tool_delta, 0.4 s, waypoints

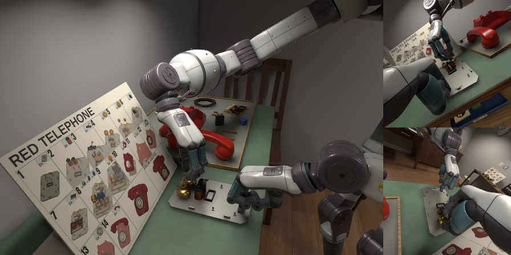R 0 441 630, 3 100 -4, 50 -5 -86, 19, tips 21 38 153, 33 77 154, 9 77 154. L 133 479 519, -25 96 10, 91 27 -31, 0, tips 30 -54 100, 25 -62 154, 8 -54 93. Base. Camera 503, 0 44 90, 100 -1 0

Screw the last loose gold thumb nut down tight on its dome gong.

R499500510500500501501t500499500i500500500m500500500 L499502507499500500500t500499500i499493501m500500500 B500500500
